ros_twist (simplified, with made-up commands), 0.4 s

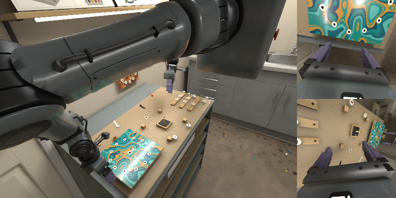R 352 -164 165, -22 55 -80, -31 74 60, 94. L 305 434 80, 0 -17 -98, -100 0 0, 94. Base. Camera -86 584 633, 55 -66 -52, -79 -61 -7

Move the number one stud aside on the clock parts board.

right_twist: {linear: {x: -0.063, y: 0.263, z: 0.008}, angular: {x: -0.06, y: -0.31, z: 0.83}}
right_gripper: {position: 0.094}
left_twist: {linear: {x: 0.000, y: 0.000, z: 0.000}, angular: {x: 0.00, y: 0.00, z: 0.00}}
left_gripper: {position: 0.094}
cmd_vel: {linear: {x: 0.000, y: 0.000}, angular: {z: 0.000}}
